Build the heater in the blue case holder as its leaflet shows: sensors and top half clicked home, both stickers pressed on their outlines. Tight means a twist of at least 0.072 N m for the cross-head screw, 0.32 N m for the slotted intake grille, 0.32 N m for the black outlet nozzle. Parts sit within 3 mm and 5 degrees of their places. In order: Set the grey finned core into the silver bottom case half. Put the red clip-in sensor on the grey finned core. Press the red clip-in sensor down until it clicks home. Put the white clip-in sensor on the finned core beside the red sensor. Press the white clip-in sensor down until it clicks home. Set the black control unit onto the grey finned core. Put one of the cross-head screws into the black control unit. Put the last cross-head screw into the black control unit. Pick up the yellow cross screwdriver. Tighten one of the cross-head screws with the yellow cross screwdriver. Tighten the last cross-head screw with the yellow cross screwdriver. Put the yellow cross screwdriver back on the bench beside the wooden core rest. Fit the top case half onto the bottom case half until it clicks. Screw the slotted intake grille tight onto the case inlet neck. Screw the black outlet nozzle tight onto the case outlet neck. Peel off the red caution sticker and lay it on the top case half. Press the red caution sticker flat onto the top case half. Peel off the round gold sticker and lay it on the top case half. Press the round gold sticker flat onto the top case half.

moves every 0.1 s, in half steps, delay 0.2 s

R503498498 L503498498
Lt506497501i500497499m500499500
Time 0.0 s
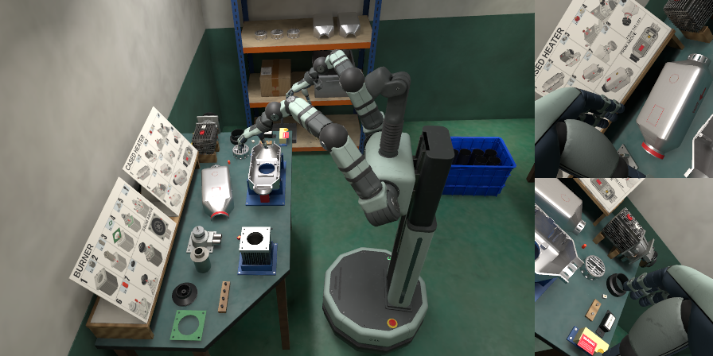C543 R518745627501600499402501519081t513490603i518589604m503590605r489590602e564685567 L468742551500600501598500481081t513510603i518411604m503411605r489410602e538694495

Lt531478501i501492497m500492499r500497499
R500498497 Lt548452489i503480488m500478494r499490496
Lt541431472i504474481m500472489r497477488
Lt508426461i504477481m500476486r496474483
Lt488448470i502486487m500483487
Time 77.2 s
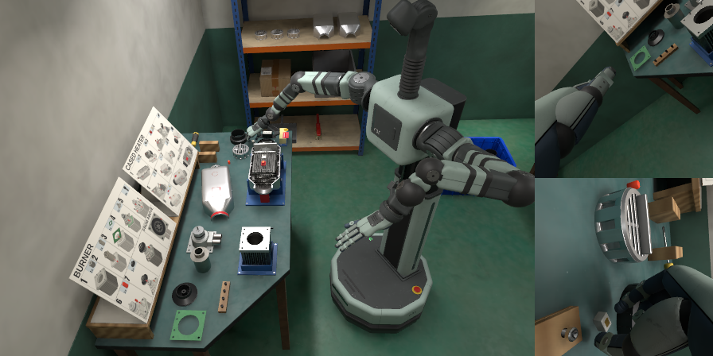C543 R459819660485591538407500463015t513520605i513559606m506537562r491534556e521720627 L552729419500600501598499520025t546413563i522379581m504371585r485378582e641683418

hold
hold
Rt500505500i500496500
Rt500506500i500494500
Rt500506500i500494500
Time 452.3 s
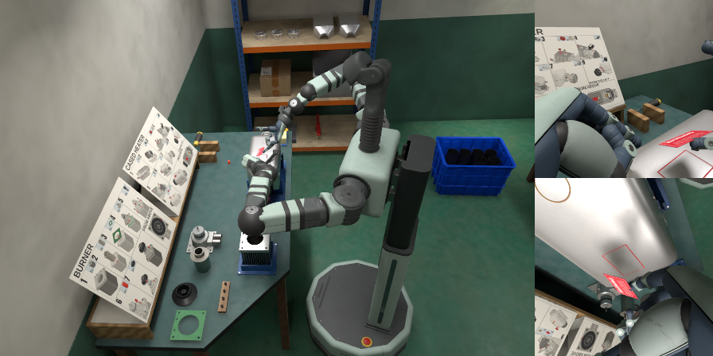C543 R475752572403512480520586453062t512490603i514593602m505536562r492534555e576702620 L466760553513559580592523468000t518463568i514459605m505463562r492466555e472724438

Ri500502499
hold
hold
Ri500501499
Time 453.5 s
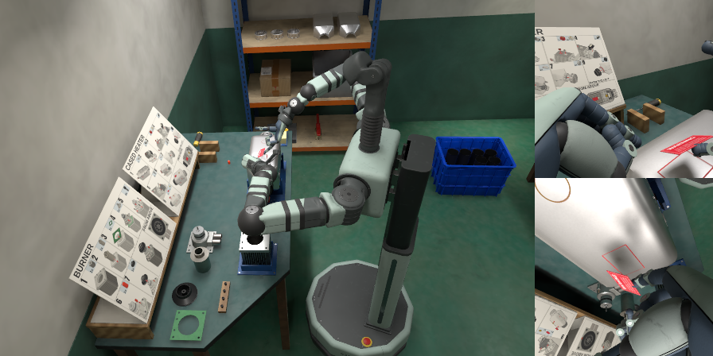C543 R475752572403512480520586453065t512490603i514598600m505536562r492534555e576702620 L466760553513559580592523468000t518463568i514459605m505463562r492466555e472724438

hold
hold
Ri500499500
Ri500499500
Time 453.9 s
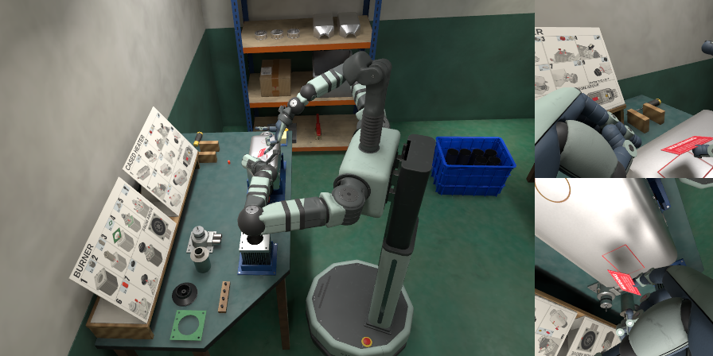C543 R475752572403512480520586453065t512490603i514599599m505536562r492534555e576702620 L466760553513559580592523468000t518463568i514459605m505463562r492466555e472724438

hold
hold
hold
hold
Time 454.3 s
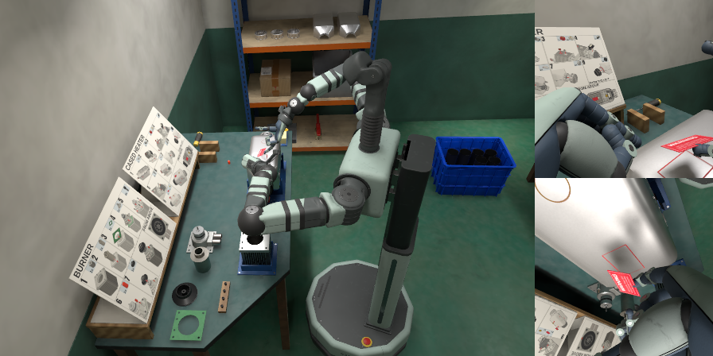C543 R475752572403512480520586453065t512490603i514598599m505536562r492534555e576702620 L466760553513559580592523468000t518463568i514459605m505463562r492466555e472724438

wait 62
R503490498
R503482498
R502478496
R500478497
R502486499
hold
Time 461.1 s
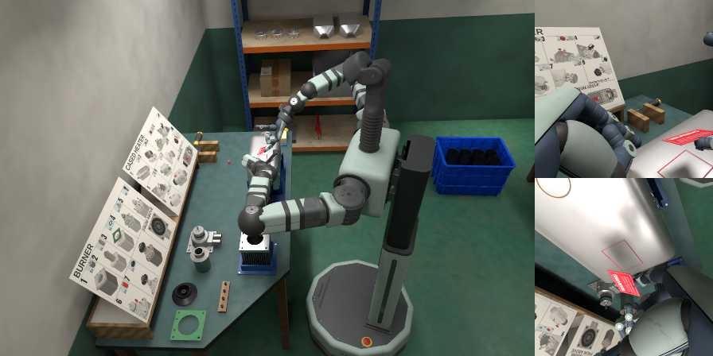C543 R475748572403512480520586453065t512490603i514598599m505536562r492534555e577700620 L466760553513559580592524468000t518463568i514459605m505463562r492466555e472724438

R502498499
hold
Ri501501500
hold
hold
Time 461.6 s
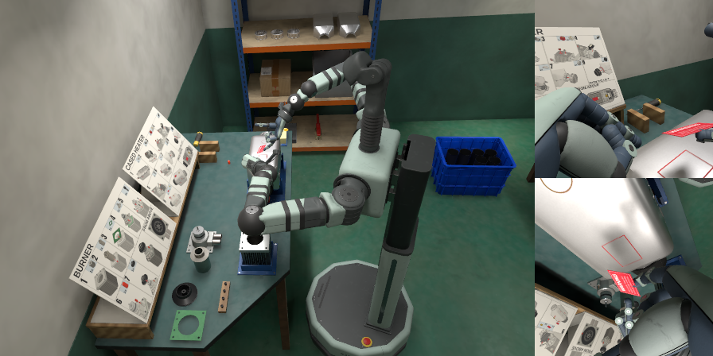C543 R475747572403512480520586453065t512490603i514598599m505536562r492534555e577700620 L466760553513559580592523468000t518463568i514459605m505463562r492466555e472724438

Ri501501500
hold
hold
hold
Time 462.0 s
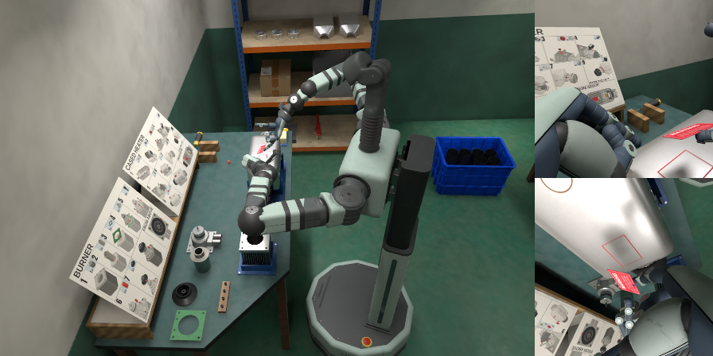C543 R475747572403512480520586453066t512490603i515600599m505536562r492534555e577700620 L466760553513559580592523468000t518463568i514459605m505463562r492466555e472724438

hold
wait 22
Ri501501500
hold
hold
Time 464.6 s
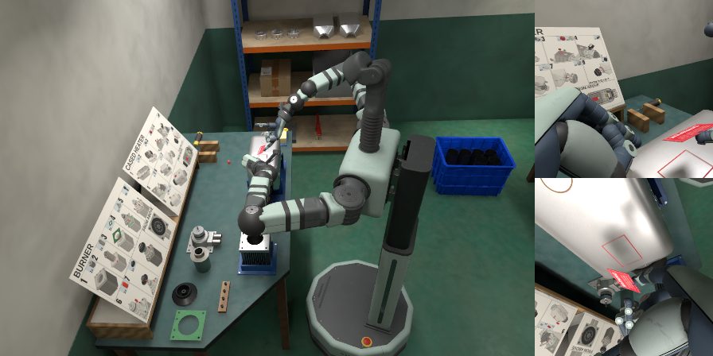C543 R475747572403512480520586453066t512490603i515600599m505536562r492534555e577700620 L466760553513559580592523468000t518463568i514459605m505463562r492466555e472724438

Ri501501500
hold
hold
hold
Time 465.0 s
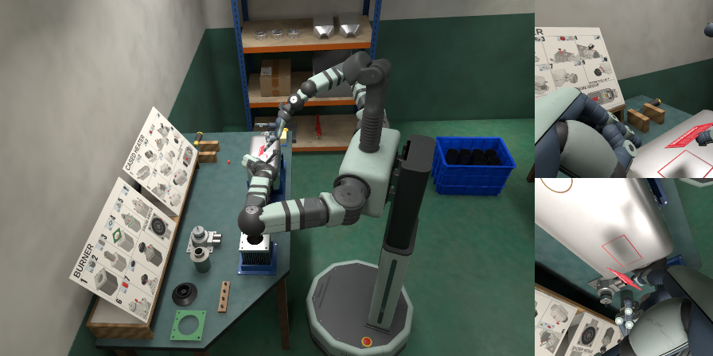C543 R475747572403512480520586453066t512490603i517601598m505536562r492534555e577700620 L466760553513559580592523468000t518463568i514459605m505463562r492466555e472724438

Ri500501500
hold
Ri499501500
hold
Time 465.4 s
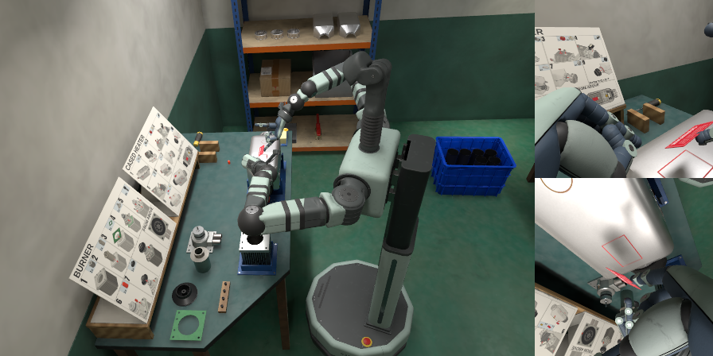C543 R475747572403512480520586453066t512490603i517601599m505536562r492534555e577700620 L466760553513559580592523468000t518463568i514459605m505463562r492466555e472724438

hold
Ri500501500
Ri501501500
hold
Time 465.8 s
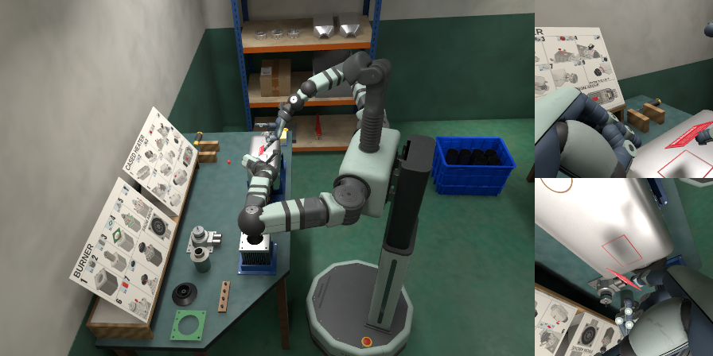C543 R475747572403512480520586453066t512490603i516600599m505536562r492534555e577700620 L466760553513559580592523468000t518463568i514459605m505463562r492466555e472724438

Ri501501500
Ri500501500
hold
Ri499501500
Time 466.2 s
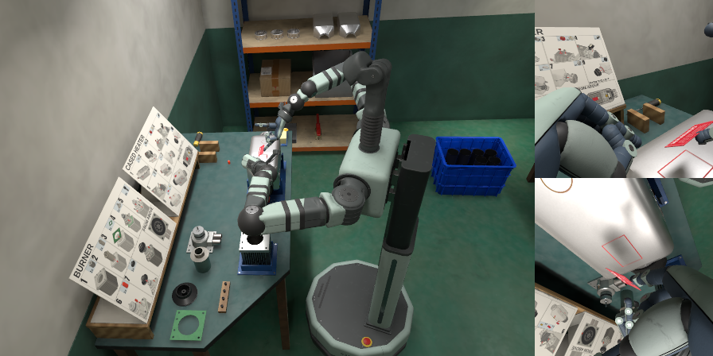C543 R475747572403512480520586453066t512490603i517601599m505536562r492534555e577700620 L466760553513559580592523468000t518463568i514459605m505463562r492466555e472724438

Ri499501500
hold
Ri500501500
Ri501501500
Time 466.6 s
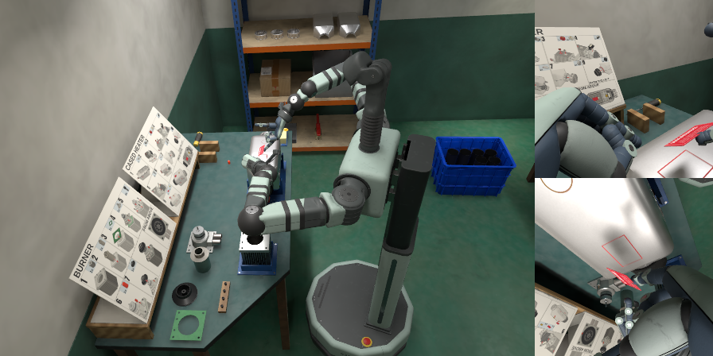C543 R475747572403512480520586453066t512490603i516601598m505536562r492534555e577700620 L466760553513559580592523468000t518463568i514459605m505463562r492466555e472724438

hold
Ri501501500
Ri500501500
hold
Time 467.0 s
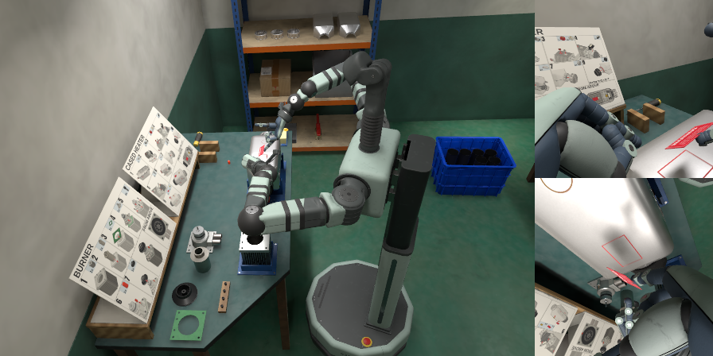C543 R475747572403512480520586453066t512490603i517600599m505536562r492534555e577700620 L466760553513559580592523468000t518463568i514459605m505463562r492466555e472724438

Ri499501500
Ri499501500
hold
Ri500501500
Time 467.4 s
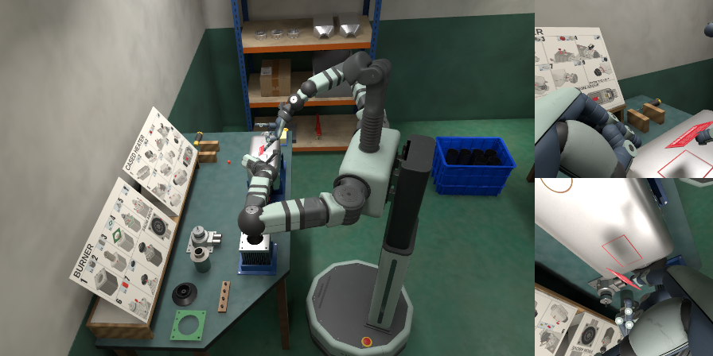C543 R475747572403512480520586453066t512490603i517601598m505536562r492534555e577700620 L466760553513559580592523468000t518463568i514459605m505463562r492466555e472724438

Ri501501500
hold
hold
hold
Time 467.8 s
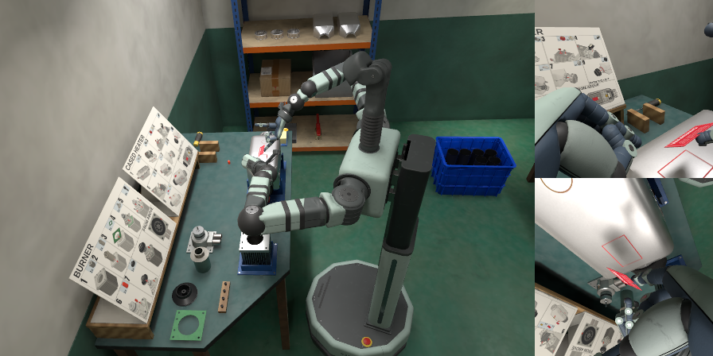C543 R475747572403512480520586453066t512490603i517602598m505536562r492534555e577700620 L466760553513559580592523468000t518463568i514459605m505463562r492466555e472724438

Ri500501500
Ri499501500
hold
hold
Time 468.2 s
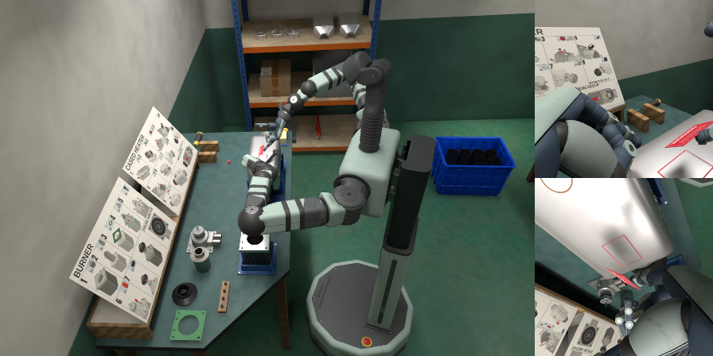C543 R475747572403512480520586453066t512490603i517600599m505536562r492534555e577700620 L466760553513559580592523468000t518463568i514459605m505463562r492466555e472724438

hold
Ri501501500
Rt500497499
hold
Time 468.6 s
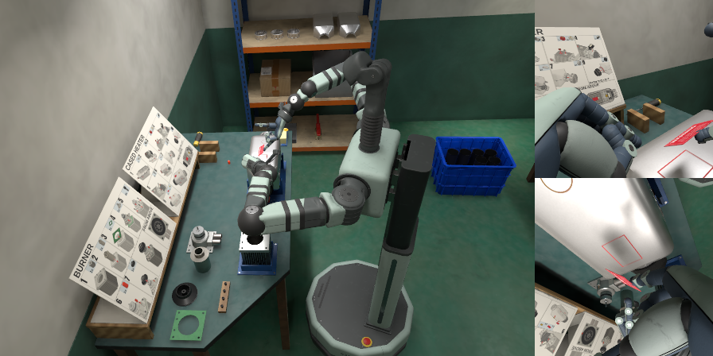C543 R475747572403512480520586453065t512490603i516599600m505536562r492534555e577700620 L466760553513559580592523468000t518463568i514459605m505463562r492466555e472724438

Ri500501499
Rt500497499i499501499
Ri499500500
Rt500497499
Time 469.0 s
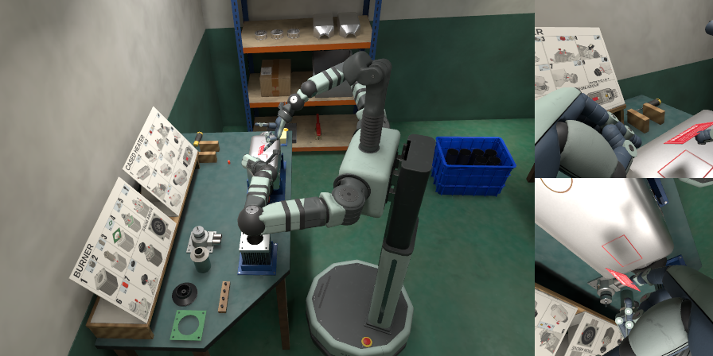C543 R475747572403512480520586453068t512487602i517600599m505536562r492534555e577700620 L466760553513559580592523468000t518463568i514459605m505463562r492466555e472724438

hold
hold
hold
hold
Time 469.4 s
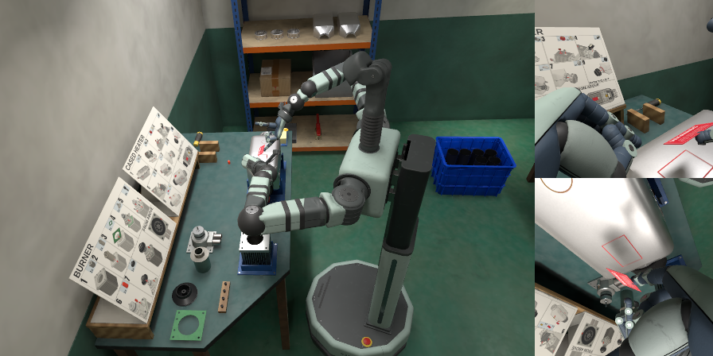C543 R475747572403512480520586453071t512484601i516600599m505536562r492534555e577700620 L466760553513559580592523468000t518463568i514459605m505463562r492466555e472724438

R497504500497498492500i501501500
R491512502492494483500
R487518503490492477500i500501499
R484520505489492476500
R484520505487492474500i499501500
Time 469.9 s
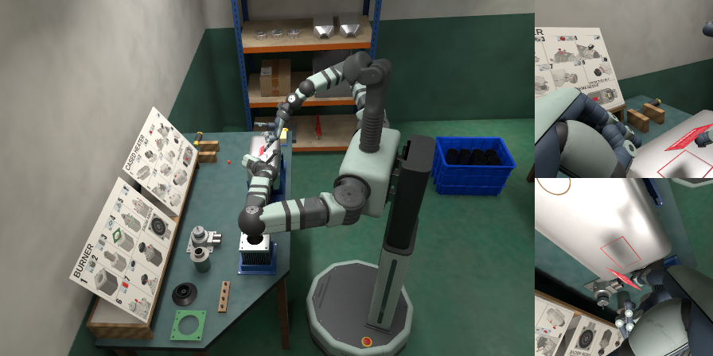C543 R473749572405519476528582450072t512484601i517600599m505536562r492534555e573699619 L466760553513559580592524468000t518463568i514459605m505463562r492466555e472724438

R485520504487492474500i500501500
R487518503489494476500
R490514503492496481500i500501499
R494508502494498489500i500501500
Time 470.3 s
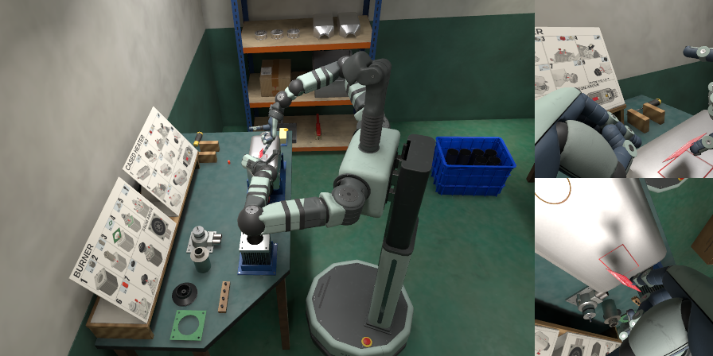C543 R470755573411534468546570445071t512484601i516600599m505536562r492534555e565699616 L466760553513559580592523468000t518463568i514459605m505463562r492466555e472724438

Ri500501500
R502498499500500500500
Ri500501499
Ri500501500
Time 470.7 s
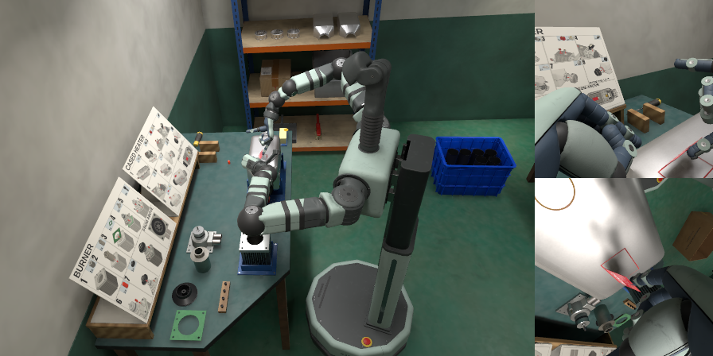C543 R468756574414539466552564443071t512484601i516599600m505536562r492534555e562700616 L466760553513559580592523468000t518463568i514459605m505463562r492466555e472724438

Ri500501500
hold
Ri500501499
Ri500501500
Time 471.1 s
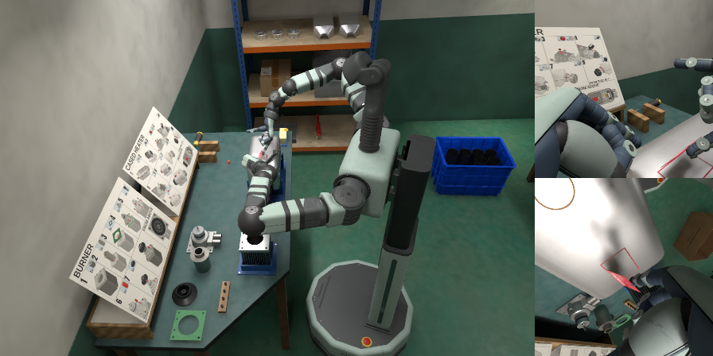C543 R468756574414539466552565444071t512484601i516599600m505536562r492534555e562699616 L466760553513559580592524468000t518463568i514459605m505463562r492466555e472724438

Ri500501500
hold
Rt500499500i500501499
Ri500501500
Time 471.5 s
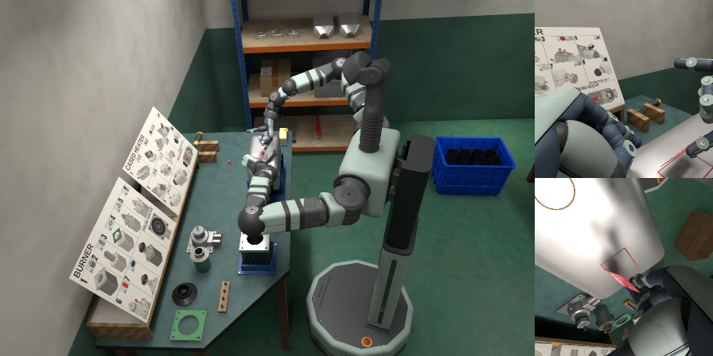C543 R468756574414539466551565444071t512484601i516598600m505536562r492534555e562699616 L466760553513559580592524468000t518463568i514459605m505463562r492466555e472724438

Rt500501500i500501500
Rt500501500
Rt500499500i500501499
Rt500499500i500501500
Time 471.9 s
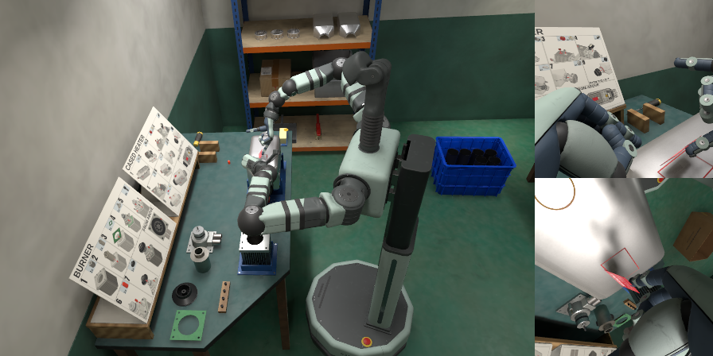C543 R468756574414539466551565444071t512484601i516598600m505536562r492534555e562699616 L466760553513559580592523468000t518463568i514459605m505463562r492466555e472724438

Ri500501500
hold
Ri500501499
Ri500501499
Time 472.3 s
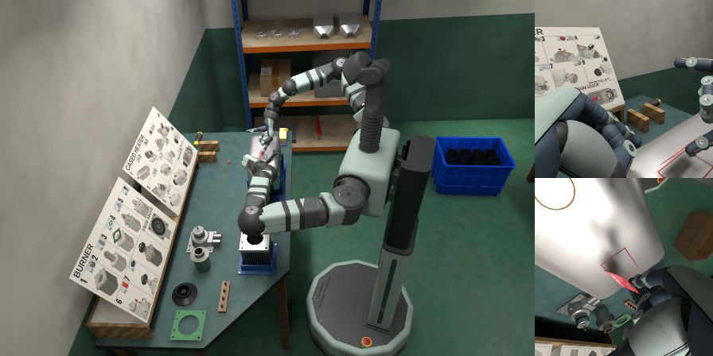C543 R468756574414539466551565444071t512483601i516597601m505536562r492534555e562699616 L466760553513559580592523468000t518463568i514459605m505463562r492466555e472724438

Ri500501500
Ri500501500
hold
Ri500501499
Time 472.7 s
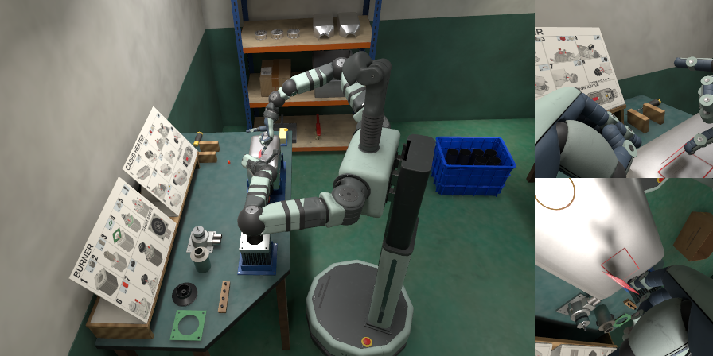C543 R468756574414539466551565444071t512483601i516596601m505536562r492534555e562699616 L466760553513559580592523468000t518463568i514459605m505463562r492466555e472724438

Ri500501499
Ri500501500
Ri500501500
hold
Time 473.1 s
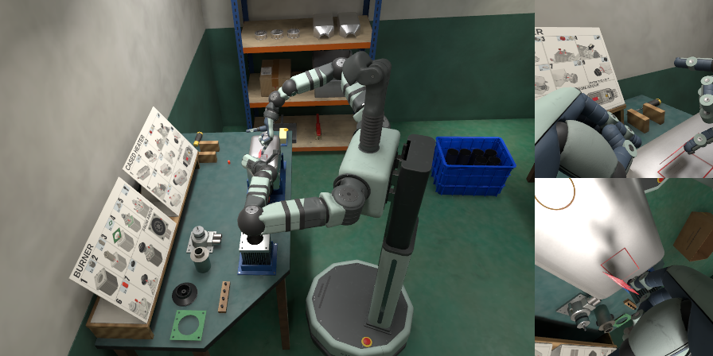C543 R468756574414539466551565444070t512483601i516594602m505536562r492534555e562699616 L466760553513559580592523468000t518463568i514459605m505463562r492466555e472724438

Ri500501499
hold
Ri500501500
Ri500501500
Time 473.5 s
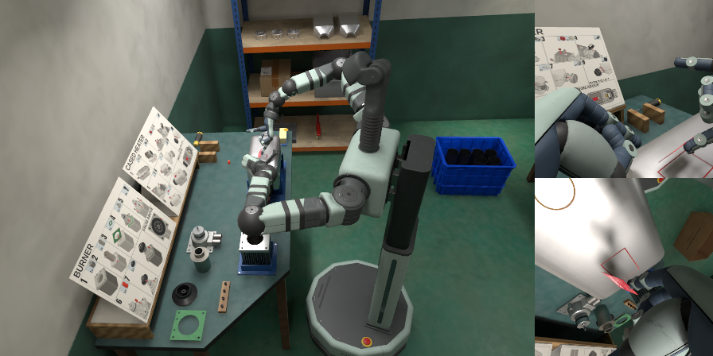C543 R468756574414539466551565444070t512483601i516594602m505536562r492534555e562699616 L466760553513559580592523468000t518463568i514459605m505463562r492466555e472724438

hold
Ri500501499
hold
Ri500501500
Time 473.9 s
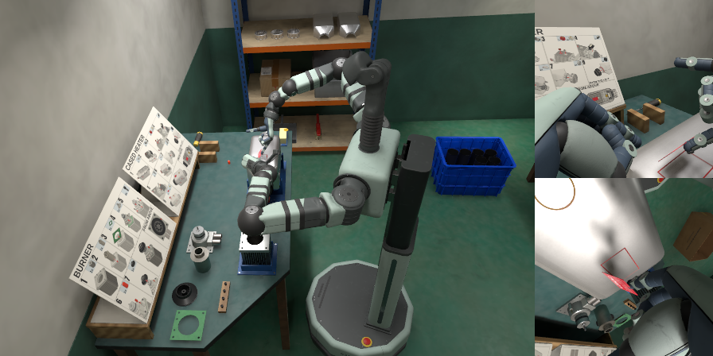C543 R468756574414539466551565444069t512483601i516593602m505536562r492534555e562699616 L466760553513559580592523468000t518463568i514459605m505463562r492466555e472724438

Ri500501500
hold
Ri500501499
hold
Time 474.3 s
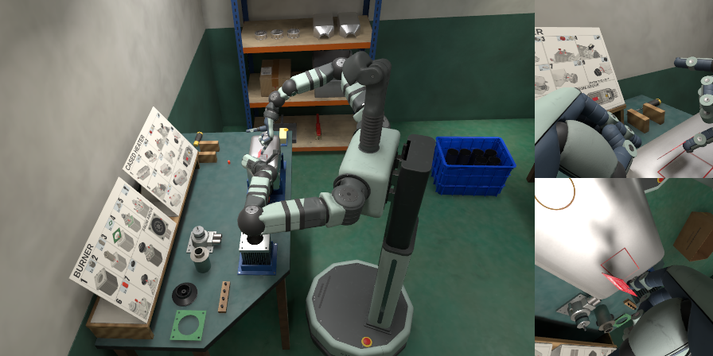C543 R468756574414539466551565444069t512483601i516593602m505536562r492534555e562699616 L466760553513559580592523468000t518463568i514459605m505463562r492466555e472724438

Ri500501500
Ri500501500
hold
Ri500501499
